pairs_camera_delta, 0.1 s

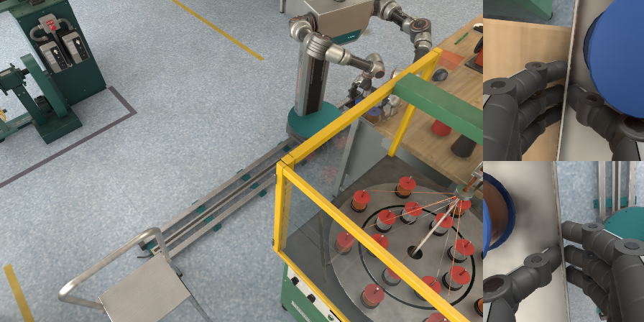R 633 -350 1969, -17 64 75, -63 -66 42, 0, tips 0 -9 144, 23 6 146, 0 6 146, -23 6 146. L 759 -233 1870, -4 76 65, -65 -51 57, 0, tips 0 10 144, 23 -5 146, 0 -5 146, -23 -5 146. Base. Camera 2277, -5 -61 -79

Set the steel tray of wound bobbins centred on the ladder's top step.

R: position x=+0 y=-1 z=+0 rotation rx=+0.0 ry=+0.0 rz=+0.0 thumb thumb_x=+0 thumb_y=+22 thumb_z=-12 index index_x=+0 index_y=-12 index_z=-6 middle middle_x=+0 middle_y=-12 middle_z=-5 ring ring_x=+0 ring_y=-12 ring_z=-5 | L: position x=+0 y=-1 z=-1 rotation rx=-0.1 ry=+0.0 rz=+0.0 thumb thumb_x=+0 thumb_y=-23 thumb_z=-13 index index_x=+0 index_y=+13 index_z=-6 middle middle_x=+0 middle_y=+11 middle_z=-6 ring ring_x=+0 ring_y=+13 ring_z=-6 | base forward=+0 left=+0 turn_left=+0.0
